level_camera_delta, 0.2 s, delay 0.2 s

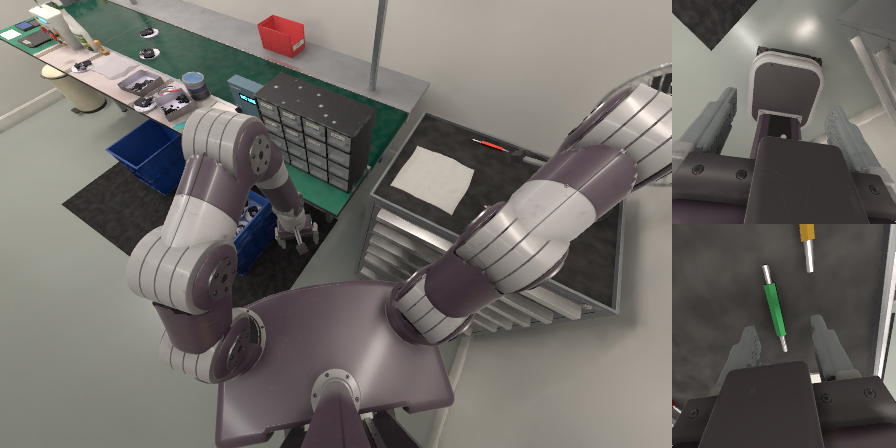R 493 568 354, 0 100 0, -58 0 -82, 55. L -118 722 326, 0 100 0, 99 0 15, 94. Base. Camera 930, 0 88 47, 100 0 0

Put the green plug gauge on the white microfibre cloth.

R506527503501500500477 L500500500500500500500 B500500500
